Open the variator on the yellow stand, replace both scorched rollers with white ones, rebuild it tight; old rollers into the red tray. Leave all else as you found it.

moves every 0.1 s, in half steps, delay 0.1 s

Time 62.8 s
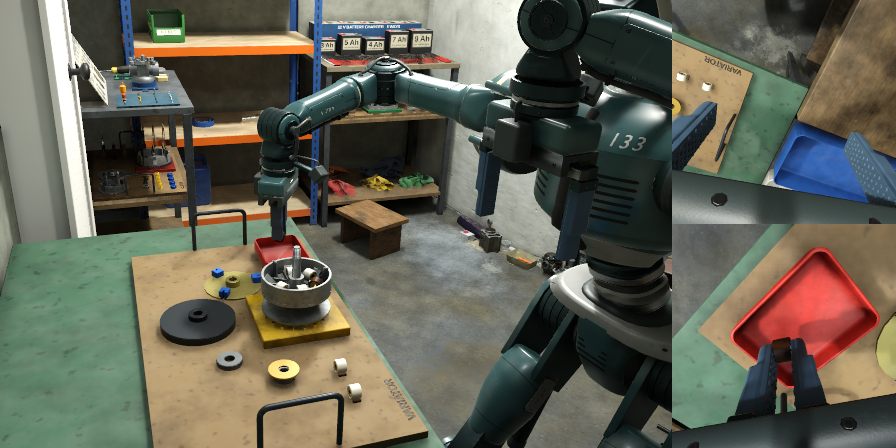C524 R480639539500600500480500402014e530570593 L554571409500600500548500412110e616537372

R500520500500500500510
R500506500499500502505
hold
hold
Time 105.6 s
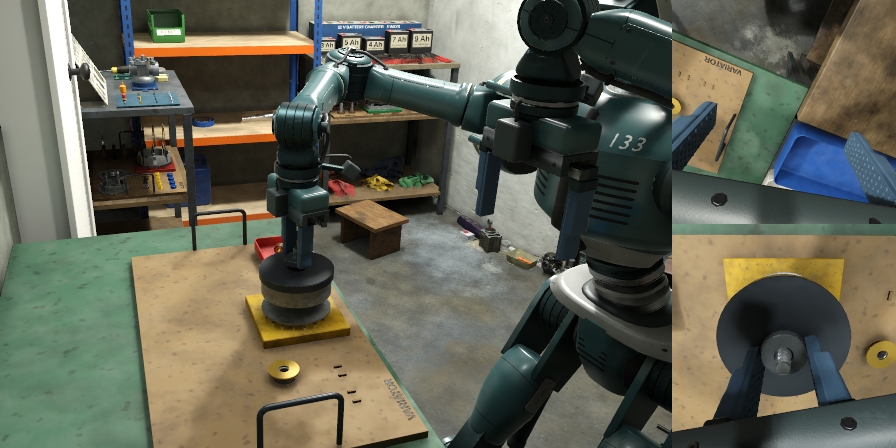C524 R492618481500600500554500416036e509559554 L554571409500600500548500412110e616537372

R500502500500500500510
R500502500500500500508
hold
hold
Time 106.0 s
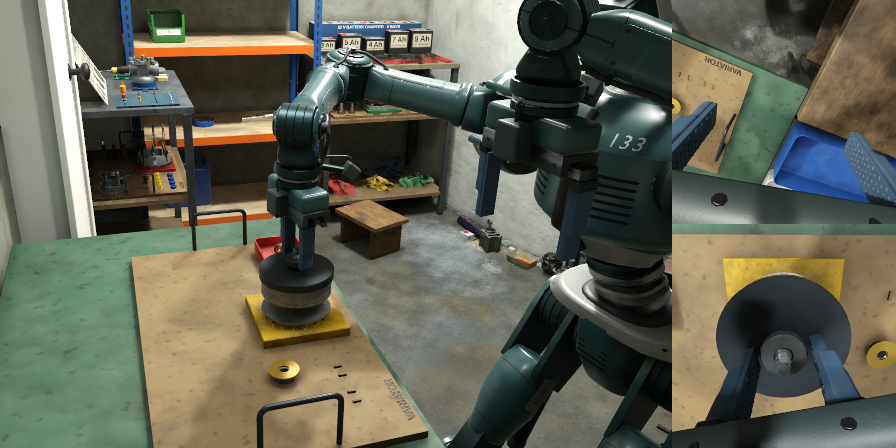C524 R492618481500600500554500416045e509559554 L554571409500600500548500412110e616537372

R500494500
R500476500
R500456500
R501446498500496500500
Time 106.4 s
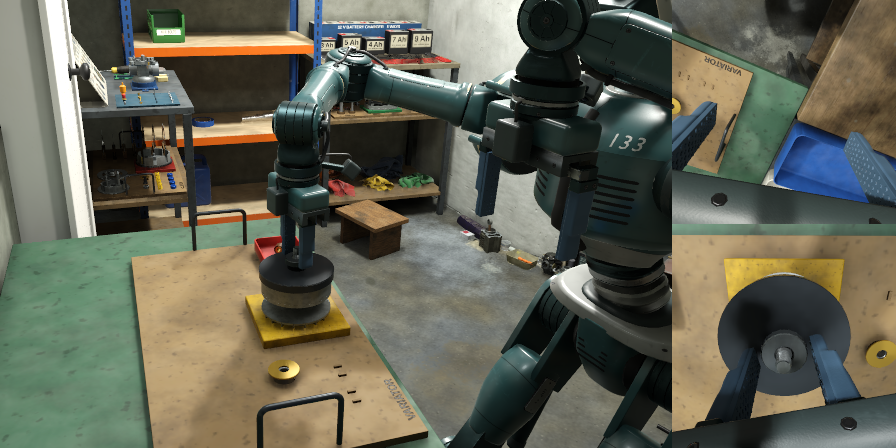C524 R492617481500600500554500416044e509559554 L554571409500600500548500412110e616537372

R499450493500490500503
R498464469500488500500
R497482440500488500500
R497504416500488500500
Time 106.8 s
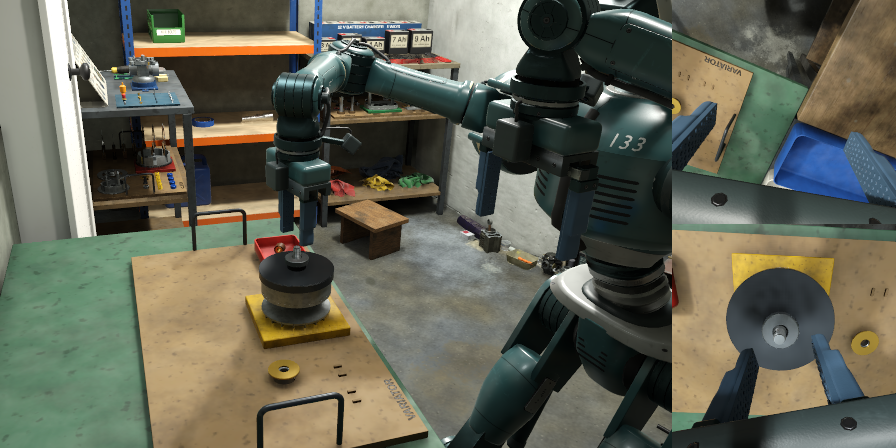C524 R492607478500600500558500419047e510555552 L554571409500600500548500412110e616537372

R494524406500488500504e493502408
R496542407500488500500
R496554413499488502503
R495568426499488502500
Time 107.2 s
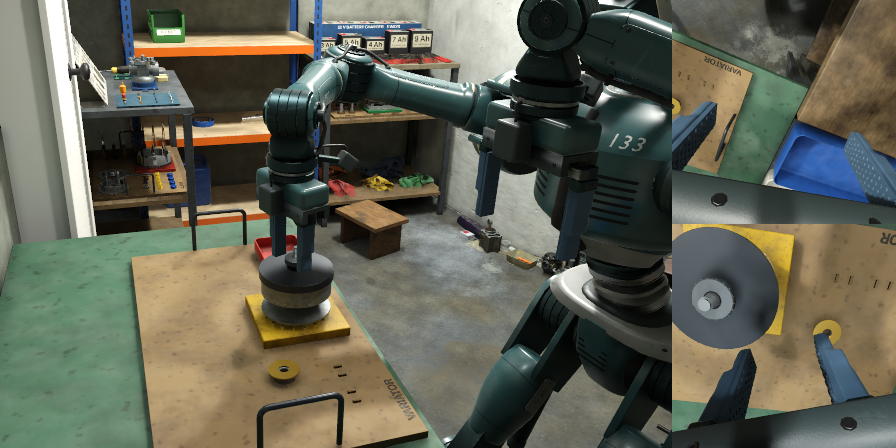C524 R491610460501600500565500424051e508556533 L554571409500600500548500412110e616537372

R495580435499488502503
R497588446499488502500
R498584458500490500500
R497552477500494500500
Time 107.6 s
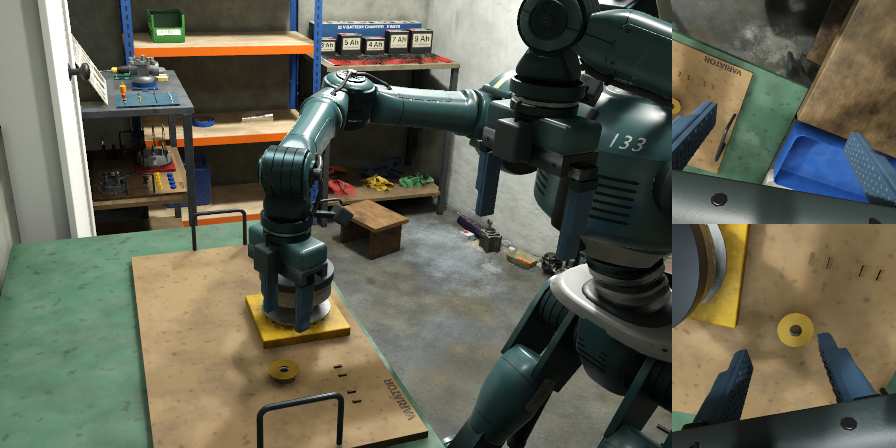C524 R491626446500600500571500430057e509564519 L554571409500600500548500412110e616537372

hold
hold
hold
R500500500
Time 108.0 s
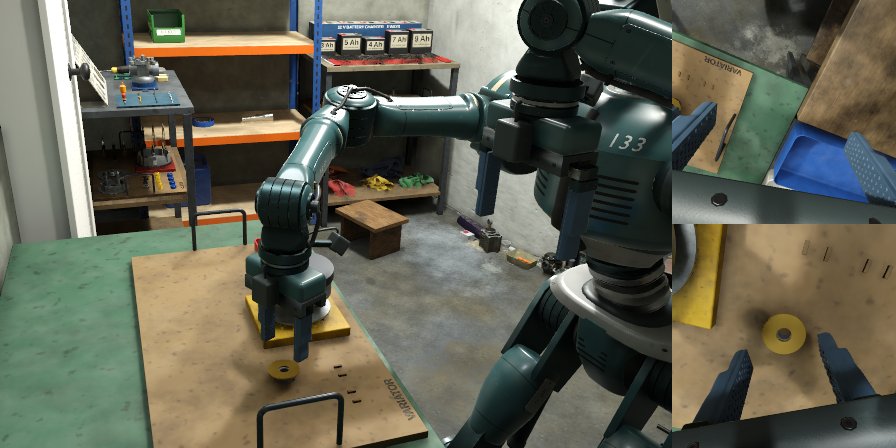C524 R490633443500600500573500432057e510568515 L554571409500600500548500412110e616537372

hold
R500522500
R500556500
R500564500
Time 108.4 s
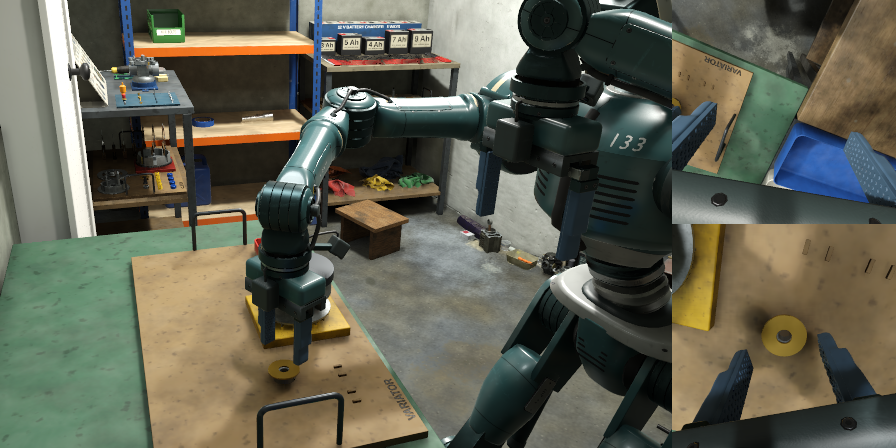C524 R490636443500600500573500432057e510569515 L554571409500600500548500412110e616537372

R500540500
R500514500
hold
hold
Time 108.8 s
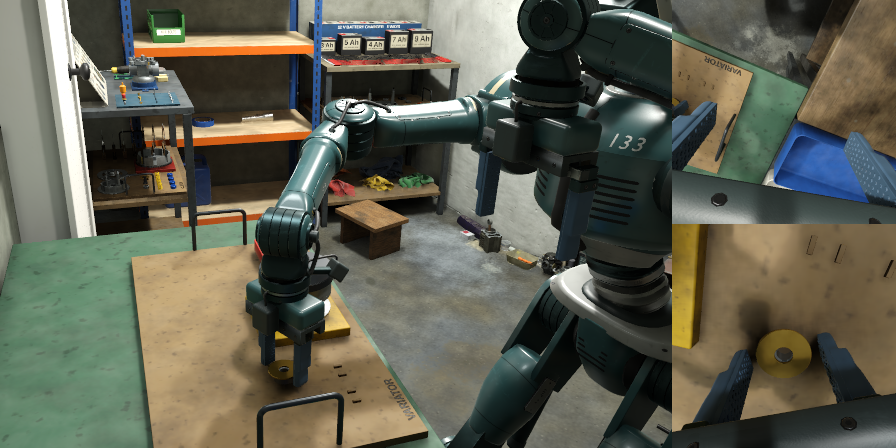C524 R490643443500600500573500432057e510573514 L554571409500600500548500412110e616537372

R500500500500500500460
R500500500500500500460
R500500500500500500460
R500500500500500500460
R500500500500500500490
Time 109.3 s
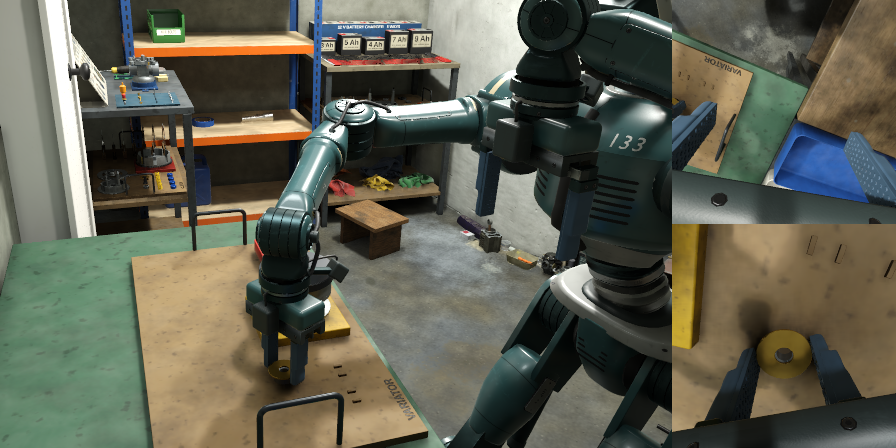C524 R490643443500600500573500432044e510573514 L554571409500600500548500412110e616537372

R500500500500500500490
R500494500500500500490
R500468500
R499442502
R500426511
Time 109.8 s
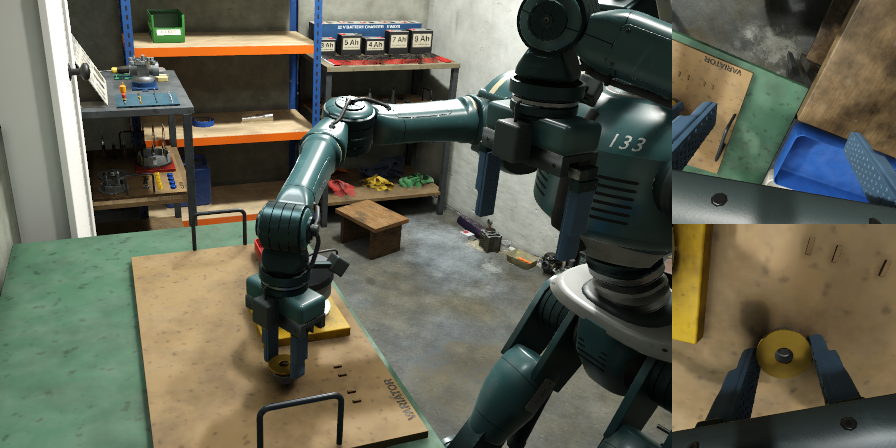C524 R490639443500600500573500432044e510572514 L554571409500600500548500412110e616537372

R502424520
R503416534e495450542
R504414547e495450552
R504418562e496456570
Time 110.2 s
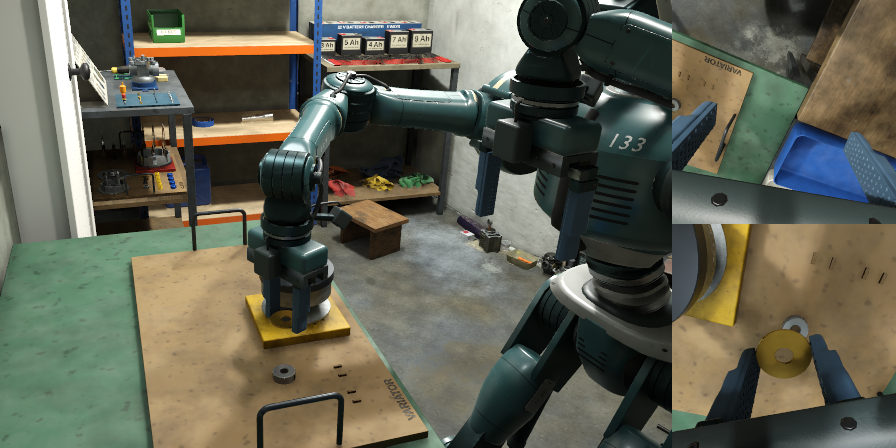C524 R491623448500600500573500432044e509564520 L554571409500600500548500412110e616537372

R505434576e497468579
R506454589e499476589
R505472600
R505486606
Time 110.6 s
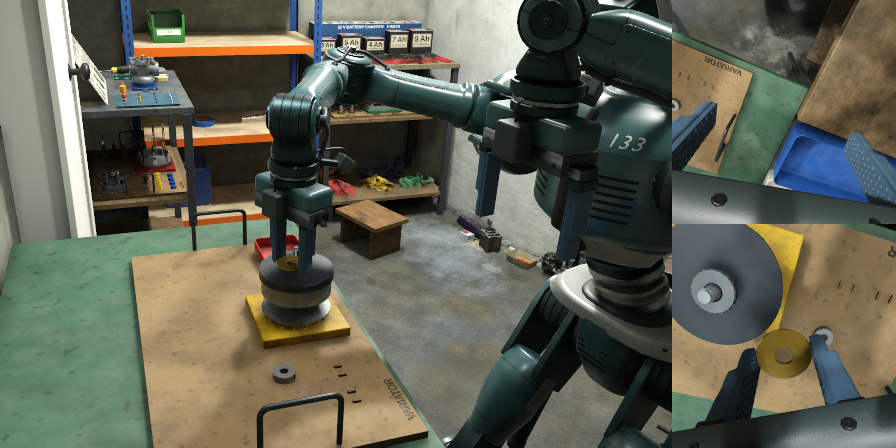C524 R491610465499600500573500432044e508556536 L554571409500600500548500412110e616537372

R505496596
R504500558
R500500520501500498500
R500500500
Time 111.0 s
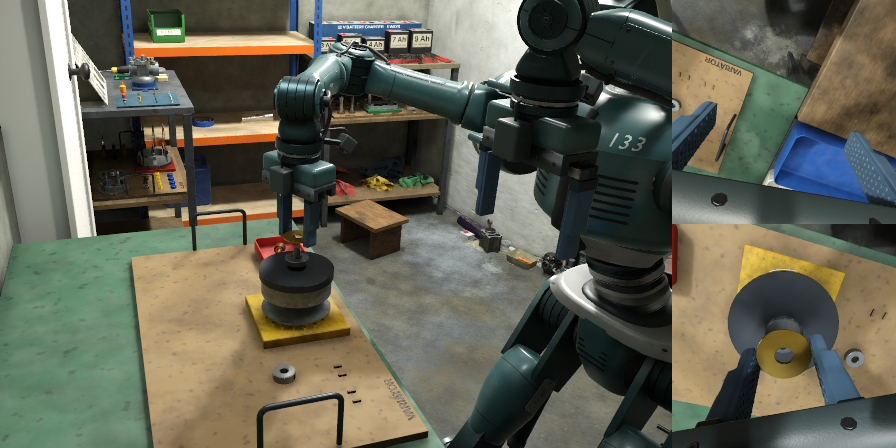C524 R492609481500600500573500432044e510556554 L554571409500600500548500412110e616537372

hold
R500504500
R500518500
R500532500
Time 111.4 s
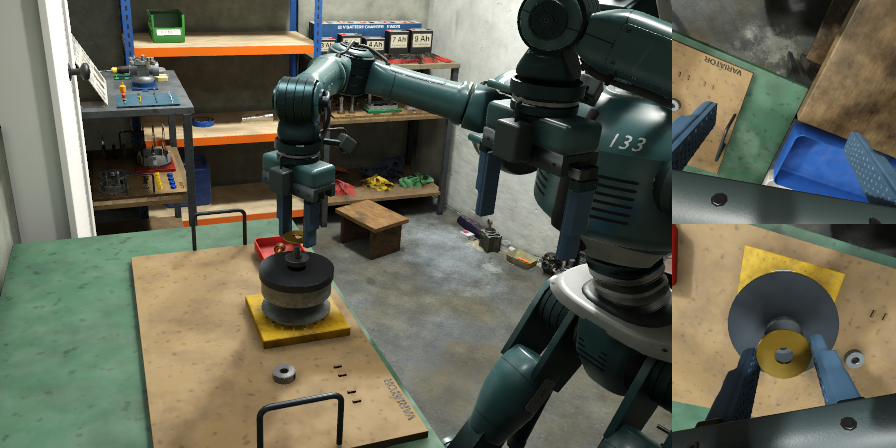C524 R492610481500600500573500432044e510557554 L554571409500600500548500412110e616537372

R500536500
R500532500
R500524500
R498514499
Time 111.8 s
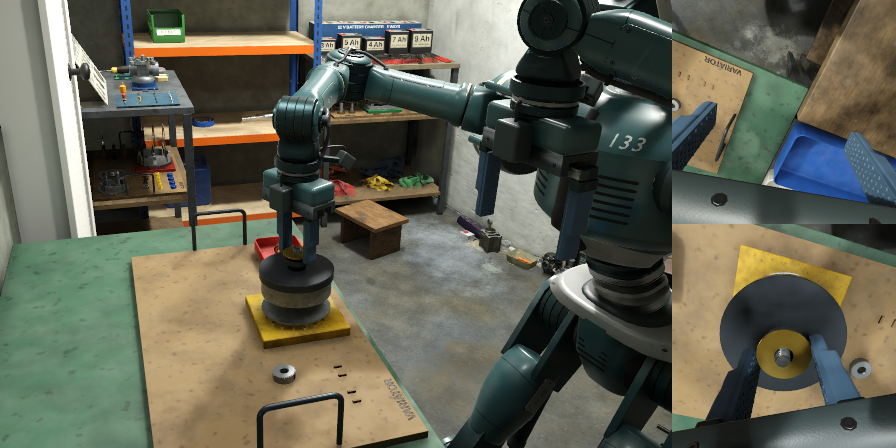C524 R492616481500600500573500432044e509559554 L554571409500600500548500412110e616537372

hold
hold
R500502500500500500510
R500502500500500500507
hold
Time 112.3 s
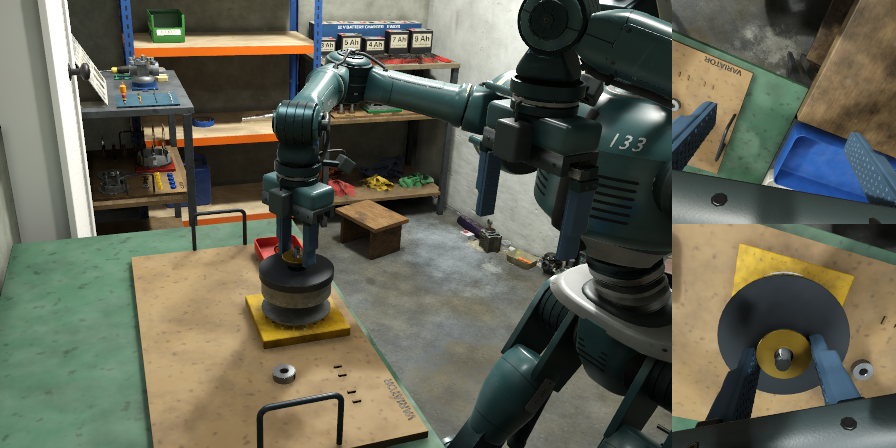C524 R492617481500600500573500432047e509560554 L554571409500600500548500412110e616537372

hold
R500494500
R500478500
R500460500
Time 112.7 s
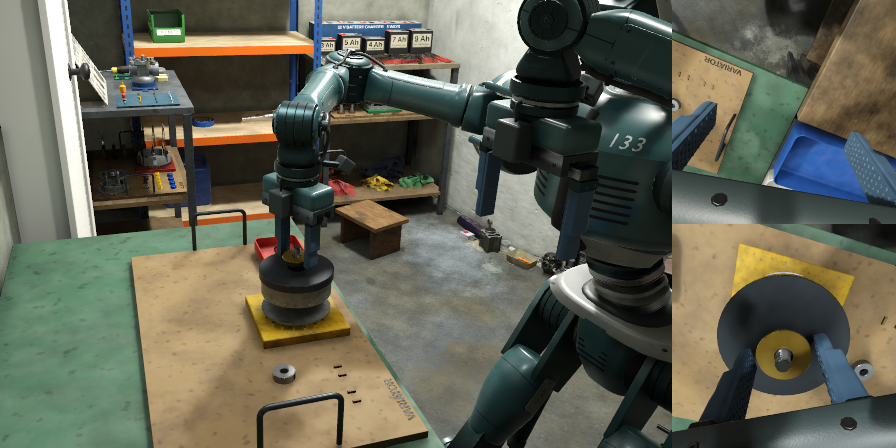C524 R492617481500600500573500432051e509560554 L554571409500600500548500412110e616537372

R500450500e506474502
R501452494
R499466467
R496484438500498500497
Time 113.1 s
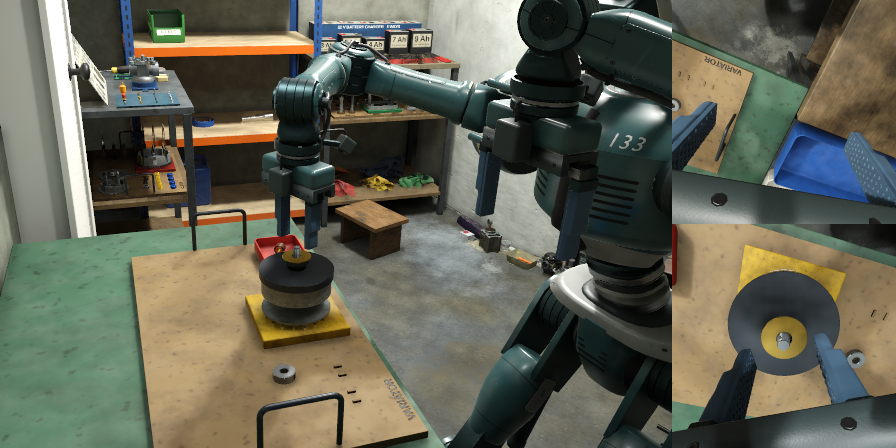C524 R492608480500600500573500432051e510556554 L554571409500600500548500412110e616537372

R495508415
R495528404
R496546407
R496558413
